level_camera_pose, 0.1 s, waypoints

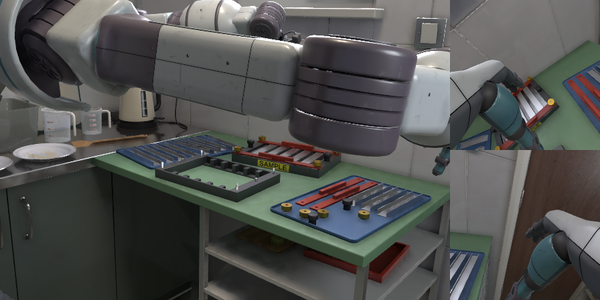R 526 279 1004, 10 88 46, 85 -32 43, 119, tips 21 -14 152, 30 130 154, 6 130 155. L 211 234 1386, 0 100 0, -71 0 -71, 119, tips 21 13 152, 30 -130 154, 6 -130 154. Base. Camera 477, 1 27 96, 100 -2 0
R631570501510588546585468543119t500500500i500500500m500500500 L553559596500600500429500429119t500500500i500500500m500500500 B500500500

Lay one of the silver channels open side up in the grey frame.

R636578511504593536579475555119 L553558596500600500429500429119
